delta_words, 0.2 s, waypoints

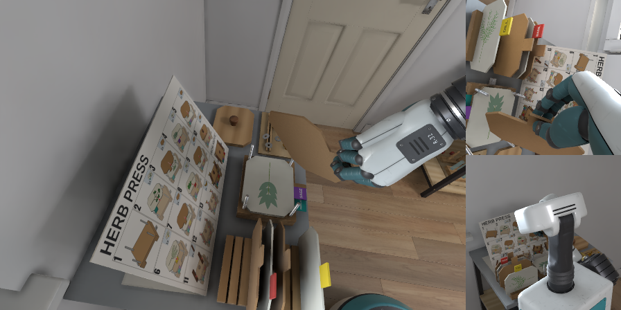R 212 299 218, -17 82 55, -67 32 -67, 0, tips 14 40 124, 23 54 125, 6 54 125, -10 43 56, -22 42 51. Base. Camera 608, 6 80 59, 100 -8 0

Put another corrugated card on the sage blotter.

R right 6 down 13 away 22 tipaway 12 ccw 12 tipright 2t503520491i498489495m499490495r500500500l501500501 B500500500
